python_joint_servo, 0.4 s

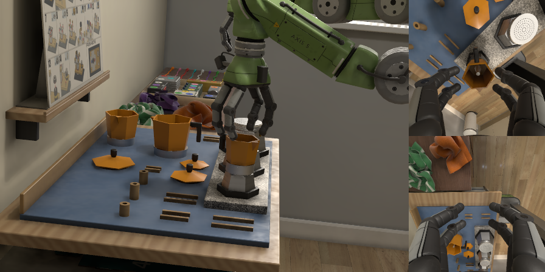R joints 35 -17 88 45 112 157 -103, 418 -432 1083, 0 1 -100, -100 -1 0, 45, tips 19 -30 147, 18 31 146, -18 30 147, -18 -30 146. L joints -9 -34 60 92 109 160 165, 376 148 995, 0 0 -100, -70 -72 0, 64, tips 19 40 146, 18 -40 147, -18 -40 146, -18 40 147. Torso joints 830. Base. Camera 343 1446 1329, 8 -96 -26, -99 -10 8
right.servo_j([0.610, -0.305, 1.538, 0.790, 1.963, 2.739, -1.804])
right.gripper.move(0.045)
right.move_thumb(0.019, -0.030, 0.147)
right.move_index(0.018, 0.031, 0.146)
right.move_middle(-0.018, 0.030, 0.147)
right.move_ring(-0.018, -0.030, 0.146)
left.servo_j([-0.164, -0.596, 1.039, 1.600, 1.911, 2.791, 2.874])
left.gripper.move(0.064)
left.move_thumb(0.019, 0.040, 0.146)
left.move_index(0.018, -0.040, 0.147)
left.move_middle(-0.018, -0.040, 0.146)
left.move_ring(-0.018, 0.040, 0.147)
torso.move(0.830)
base.move(0.000, 0.000, 0.000)

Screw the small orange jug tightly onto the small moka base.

right.move_index(0.018, 0.030, 0.146)
right.move_middle(-0.018, 0.031, 0.147)
left.servo_j([-0.164, -0.586, 1.016, 1.609, 1.919, 2.781, 2.882])
left.gripper.move(0.057)
left.move_thumb(0.019, 0.035, 0.146)
left.move_index(0.018, -0.035, 0.147)
left.move_middle(-0.018, -0.035, 0.146)
left.move_ring(-0.018, 0.035, 0.147)
